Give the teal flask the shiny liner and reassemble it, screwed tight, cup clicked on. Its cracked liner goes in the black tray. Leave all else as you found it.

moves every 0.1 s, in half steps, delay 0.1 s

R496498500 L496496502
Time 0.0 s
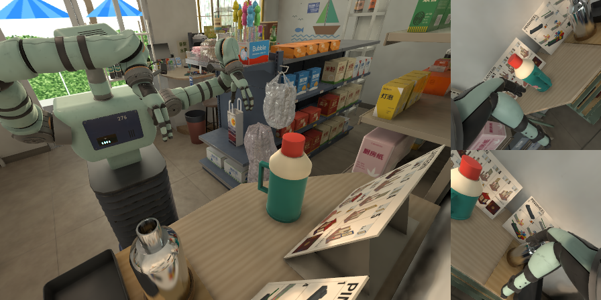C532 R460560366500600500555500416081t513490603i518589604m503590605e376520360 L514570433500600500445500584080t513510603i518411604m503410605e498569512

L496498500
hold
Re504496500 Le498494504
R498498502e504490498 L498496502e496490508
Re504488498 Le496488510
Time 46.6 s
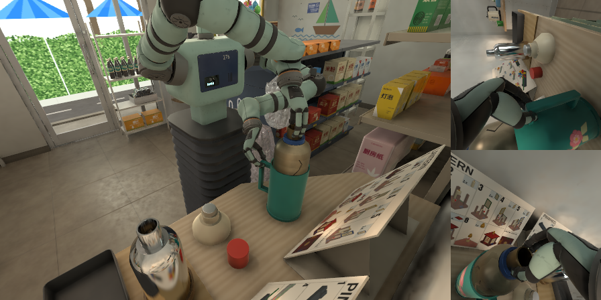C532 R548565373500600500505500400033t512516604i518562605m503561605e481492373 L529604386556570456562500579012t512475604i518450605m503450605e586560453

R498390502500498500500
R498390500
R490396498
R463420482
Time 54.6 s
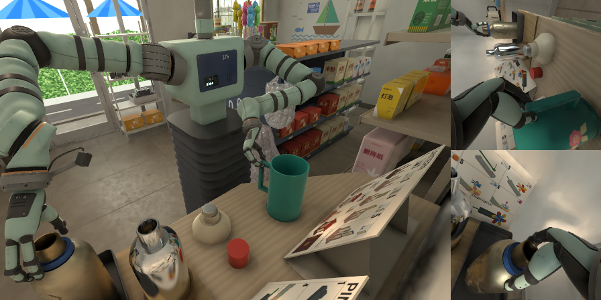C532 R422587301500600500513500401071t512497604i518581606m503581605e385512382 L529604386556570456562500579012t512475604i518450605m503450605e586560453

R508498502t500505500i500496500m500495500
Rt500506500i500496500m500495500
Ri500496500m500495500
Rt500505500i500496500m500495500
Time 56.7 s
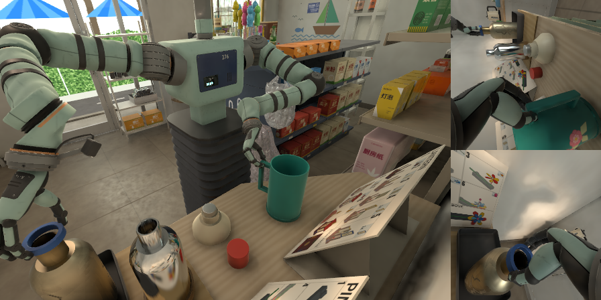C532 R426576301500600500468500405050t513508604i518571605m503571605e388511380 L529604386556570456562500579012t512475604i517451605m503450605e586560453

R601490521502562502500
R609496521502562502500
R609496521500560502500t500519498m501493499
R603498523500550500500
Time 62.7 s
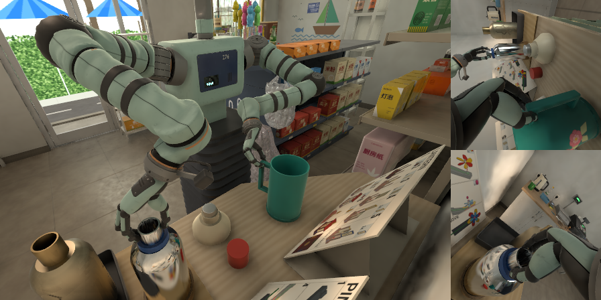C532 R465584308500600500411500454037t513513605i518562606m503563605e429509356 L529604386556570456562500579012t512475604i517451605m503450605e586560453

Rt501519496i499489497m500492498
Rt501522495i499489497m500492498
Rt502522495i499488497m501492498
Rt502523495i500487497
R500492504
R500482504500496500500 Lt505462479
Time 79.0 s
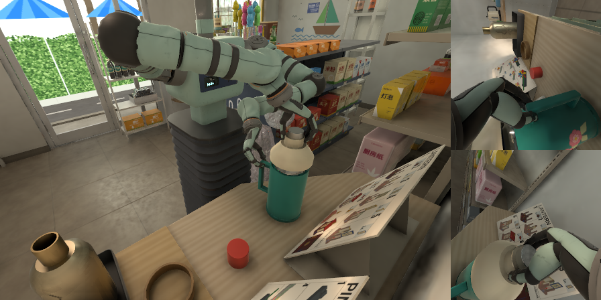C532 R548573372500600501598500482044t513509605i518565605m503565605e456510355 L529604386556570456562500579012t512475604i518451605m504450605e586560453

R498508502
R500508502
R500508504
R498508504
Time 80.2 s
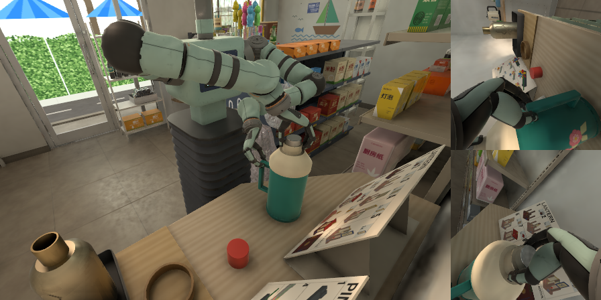C532 R548578372500600500598500482044t513508605i518564605m503565605e457513355 L529604386556570456562500579012t512475604i518451605m504450605e586560453

R500500498498528500500
R498502498500558502500
R498502498500586502500
R498502500500598500500
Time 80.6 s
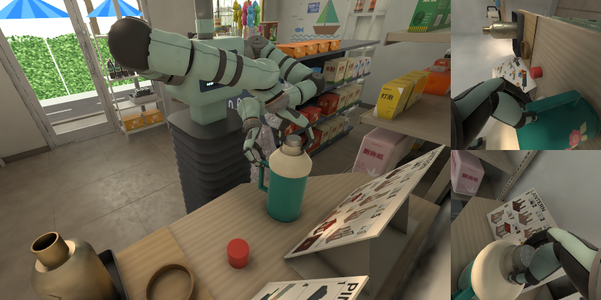C532 R548579371500600500588501452044t513508605i519564605m503565605e460512355 L529604386556570456562500579012t512475604i518451605m504450605e586560453

R498502500500602500500
R496502500498602502500
R496502502498602502500
R496502502498602502500
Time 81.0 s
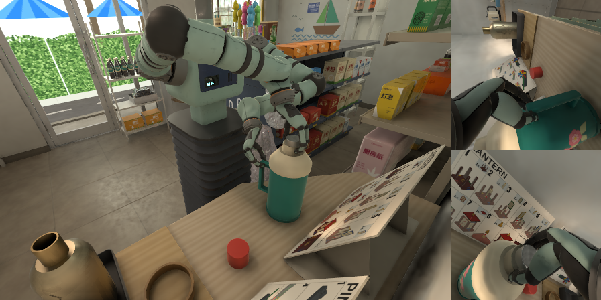C532 R547579371500600500529500404044t512508604i519564605m503565605e475508362 L529604386556570456562500579012t512475604i518451605m504450605e586560453

R496500502500602502500
R496502504500602500500e560520537
R496502504498602500500
R496500506500602502500
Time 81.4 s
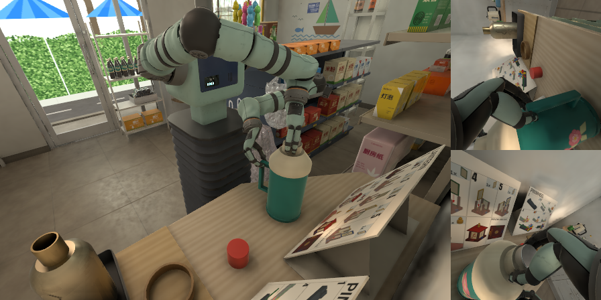C532 R547579371500600500454500411043t511509604i519564605m503565605e490509371 L529604386556570456562500579012t512475604i518451605m504450605e586560453

R496500506500602500500
R498502506500600500500t506544485
R498502506500600500500e527542515
R498500506500600500500
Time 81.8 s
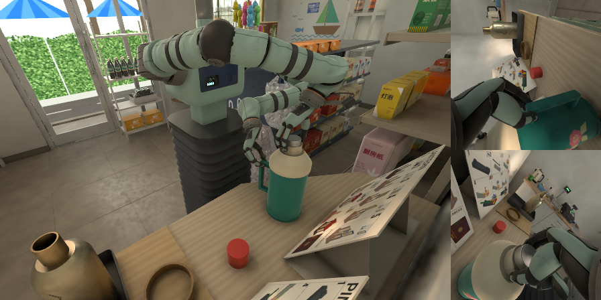C532 R547579372500600500405500469043t512509604i519564605m503565605e499514377 L529604386556570456562500579012t513475605i518451605m504450605e586560453

R500502506500602500500
R500502504500602500500
R500502504500600498500
R502502504500600498500
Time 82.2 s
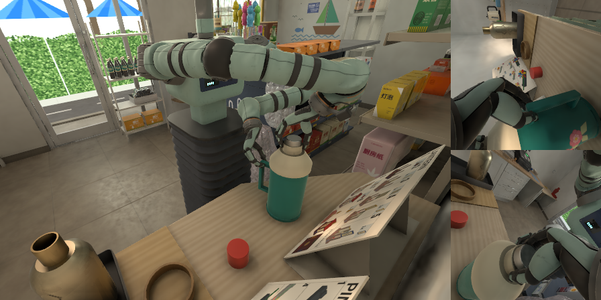C532 R547579372500600500410500544043t512509604i519565605m503565605e500522377 L529604386556570456562500579012t513475605i518451605m504450605e586560453

R502502502500602500500
R502502502500602500500
R502502502500600500500
R502502500500602498500
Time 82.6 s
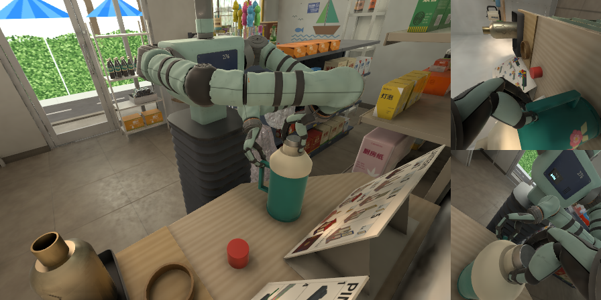C532 R547579373499600499466501594043t513509605i519565605m503565605e490534367 L529604386556570456562500579012t513475605i518451605m504450605e586560453

R502502500500602498500
R502502498502602498500
R502502498502596498500
R500500498500560498500
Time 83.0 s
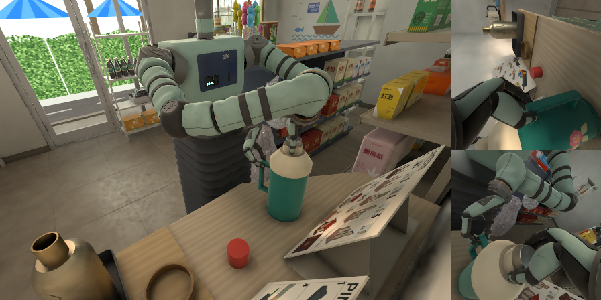C532 R548579373499600500540500591043t514509605i519565605m503565605e474552361 L529604386556570456562500579012t513475605i518451605m504450605e586560453

R500500498500522498500
hold
hold
R500500500500496500500t503534491i498478494m501488496
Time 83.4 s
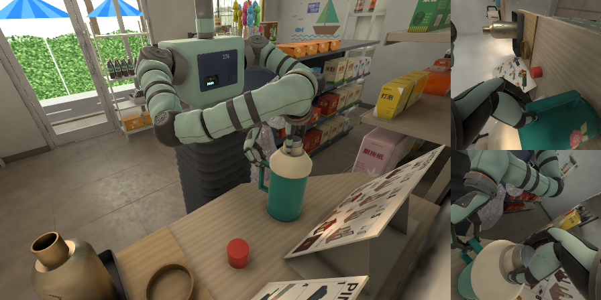C532 R548579373500600500556500583043t514509605i519565605m503565605e469558360 L529604386556570456562500579012t513475605i518451605m504450605e586560453

R500498500500492500500t501512499i499492499m500496499
Rt500499500i500501500m500501500
R500498500498496500500t499499500i500501500m500501500
R498494500500488500500t499499500i500501500m500502500
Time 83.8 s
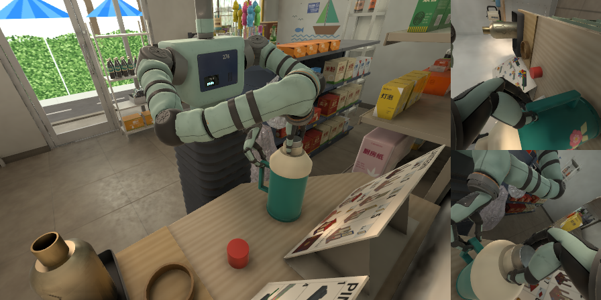C532 R548579372500600500553500585047t515507605i519566605m503566605e470557360 L529604386556570456562500579012t513475605i518451605m504450605e586560453

R496492500500474500500t499499500i500502500m500502500
R498494502498444500500t499495499i500505500m500506500e540456502
R498496502500414500500t499493499i499511499m500511500
R500496502500402500500t499493499i499514499m500511500
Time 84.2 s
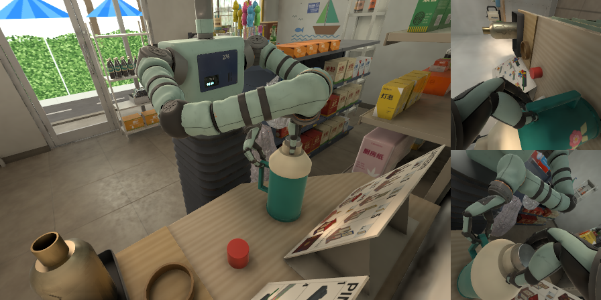C532 R547579372500600500522500597054t514504604i519571606m503570605e474551360 L529604386556570456562500579012t513475605i518451605m504450605e586560453

R500494502500402500500t499497500i499507499m500506500
R500496504498402500500i500501500
R498496504498400500500
R498494502498400500500
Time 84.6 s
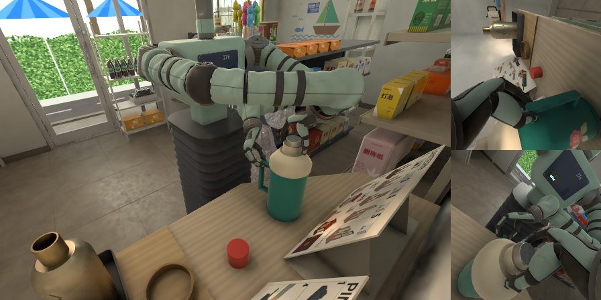C532 R548579372500600501449500586067t513499604i518580605m503578605e490533367 L529604386556570456562500579012t513475605i518451605m504450605e586560453

R498494502498400500500
R498496504498400500500t500501500
R496498502498400500500
R496498502498400500500
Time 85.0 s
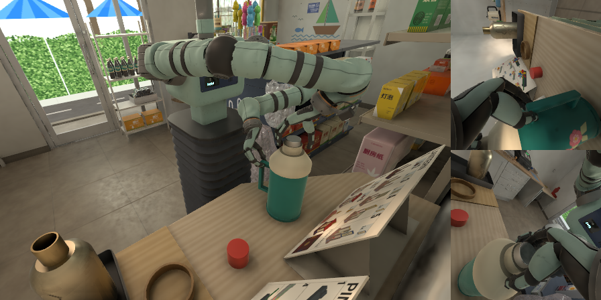C532 R548579372501600501404500526066t513500604i518579605m503578605e501522378 L529604386556570456562500579012t513475604i518451605m504450605e586560453

R496498502498400502500e492468502
R496498502498402500500
R498496502500402500500
R498496502500402500500
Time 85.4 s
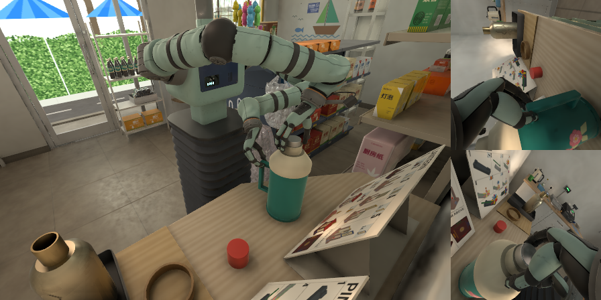C532 R548579372500600500413500451066t513500604i518579605m503578605e500513379 L529604386556570456562500579012t513475605i518451605m504450605e586560453

R498496502500402500500e463476472
R498498502500402500500
R496498500500402500500
R496498500502402500500
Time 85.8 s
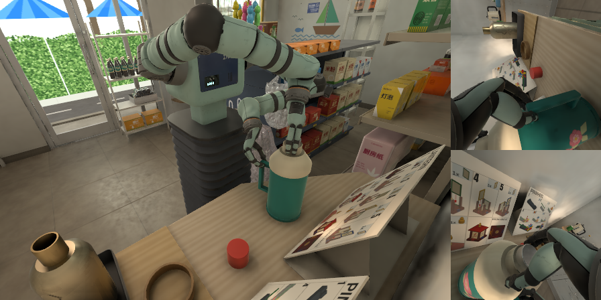C532 R548579372500600499472499404066t513500604i518579605m503578605e492507373 L529604386556570456562500579012t513475605i518451605m504450605e586560453

R498496502502404500500
R498496502502404500500e428508454
R498498500502402498500
R498498500502402498500
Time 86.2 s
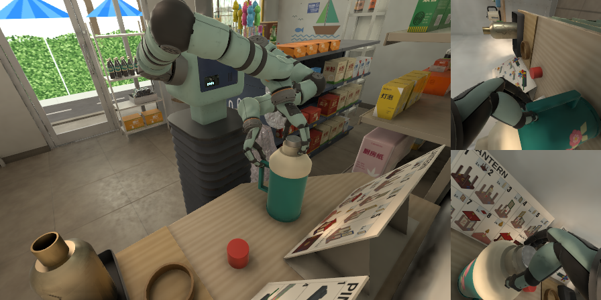C532 R548579372499600500546500411066t513500604i518579605m503578605e478505364 L529604386556570456562500579012t513475605i518451605m504450605e586560453

R498498500502404500500
R498498500502402500500
R498498500502408498500
R500498498502446496500
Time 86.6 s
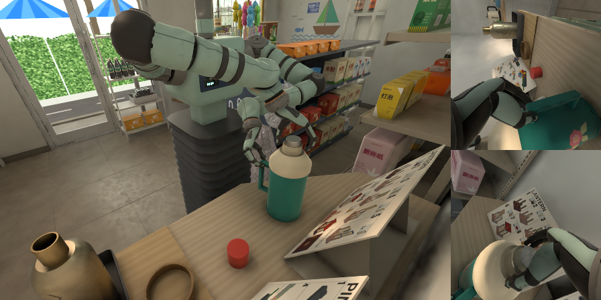C532 R547579373499600499595501468066t513500604i518579605m503578605e462509357 L529604386556570456562500579012t513475605i518451605m504450605e586560453

R502496496502484498500
hold
R500498502
Rt500505500i500496500m500497500
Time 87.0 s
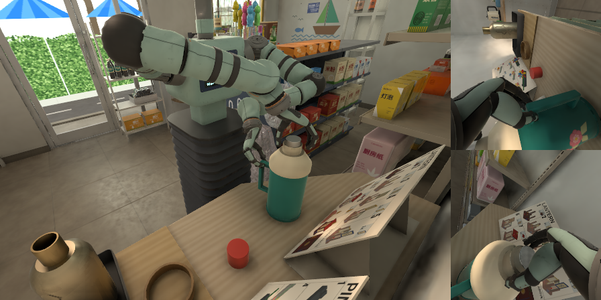C532 R548579372500600500599500483066t513500604i518579605m503578605e458510355 L529604386556570456562500579012t513475605i518451605m504450605e586560453

R498500504t500507500i500494500m500495500
R496502504t500507500i500494500m500495500
R496502504t500506500i500494500m500495500
Rt500506500i500494500m500495500
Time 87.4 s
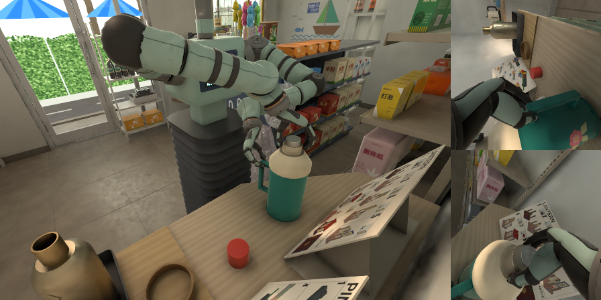C532 R547579372500600500598500482054t513507604i518573605m503574605e458510355 L529604386556570456562500579012t513475605i518451605m504450605e586560453

Rt500505500i500494500m500495500
Rt500501500i500494500m500495500
Ri499500500m500498500
Rt501516498i499491499m500496499
Rt502533493i499481497m500491499
Rt504544485i499472493m501486497
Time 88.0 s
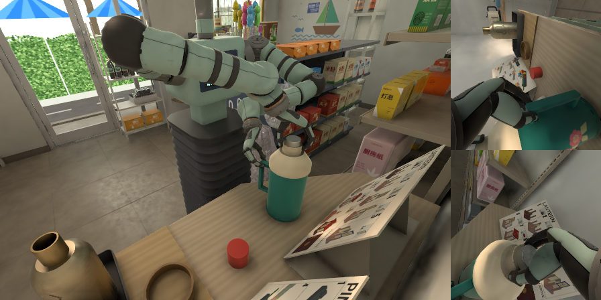C532 R547579372500600500598500482045t513511604i518568605m503569605e458511355 L529604386556570456562500579012t513475605i518451605m504450605e586560453

Rt504542485
Rt504543484i499471492m501484496
R500498502500506500500
R502498502500544500500
R502498502500584500500
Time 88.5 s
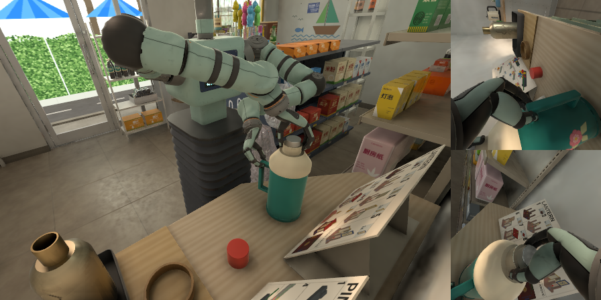C532 R547579373500600500597500476044t513512605i518568605m503568605e458511355 L529604386556570456562500579012t513475605i518451605m504450605e586560453

R502498502500600500500
R502498502498604500500
R500498502498606500500
R500498502498606502500
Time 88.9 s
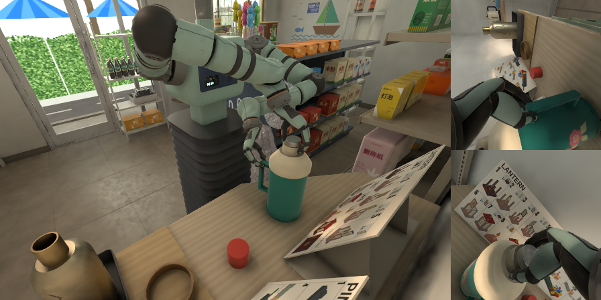C532 R547579372500600501554501416044t513512605i517567605m503568605e470507360 L529604386556570456562500579012t513475605i518451605m504450605e586560453

R498498502498604502500
R498498504498604500500
R498498504498604500500
R498498504500604502500
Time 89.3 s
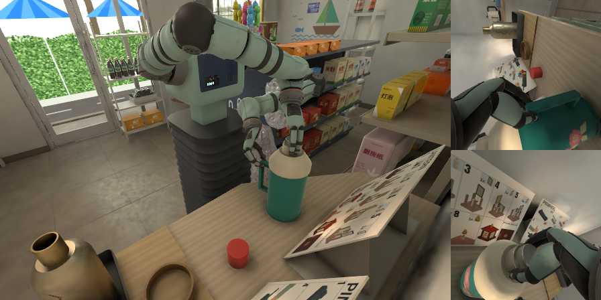C532 R548580372501600500477501403043t513512605i518567605m503568605e487506369 L529604386556570456562500579012t513475605i518451605m504450605e586560453

R498498504500604502500e552532535
R498498504498604500500
R498498502500604500500
R498498502500602500500
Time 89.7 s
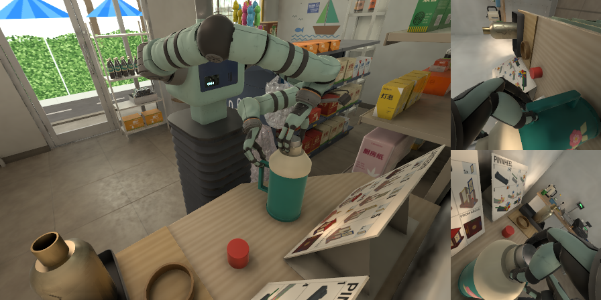C532 R548580372500600500414500449044t513512605i518567605m503568605e498512377 L529604386556570456562500579012t513476605i518451605m504450605e586560453

R498498504500602500500
R498498502500602500500
R498498502500602500500e499546488
R498498502500600500500
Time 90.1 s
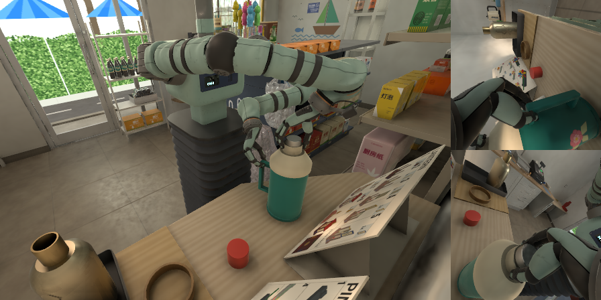C532 R548580372500600500403500526044t513512605i518568605m503568605e502520379 L529604386556570456562500579012t513476605i518451605m504451605e586560453

R496500502500600500500
R496500502500598500500
R496498502500578500500e452554458
R498498502502554500500
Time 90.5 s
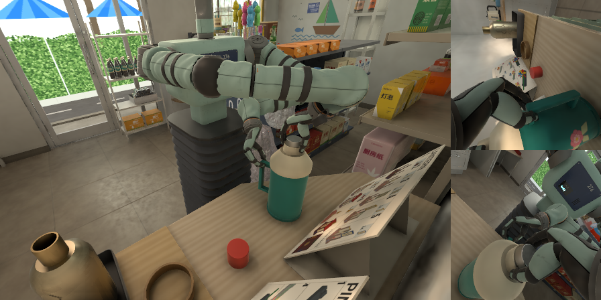C532 R547580372500600500447500585044t513512605i518568605m504568605e494530370 L529604386556570456562500579012t513476605i518451605m504451605e586560453

R500498504502538500500
R500496506500526500500
R500498504500516500500
R502498504500510500500
